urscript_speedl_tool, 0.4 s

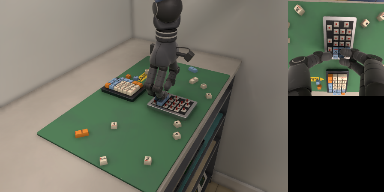R 59 413 648, 0 100 0, -56 0 -83, 20, tips 0 -22 158, 15 20 161, -15 20 160. Base. Camera 458, -1 55 83, 100 1 0

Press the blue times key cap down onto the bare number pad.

speedl(in_tool([0.009, 0.019, 0.000, -0.08, 0.00, -0.02]), a=5)
rq_move(222)
set_thumb([0.000, 0.000, 0.000])
set_index([0.000, 0.000, 0.000])
set_middle([0.000, 0.000, 0.000])
set_base([0.000, 0.000, 0.000])
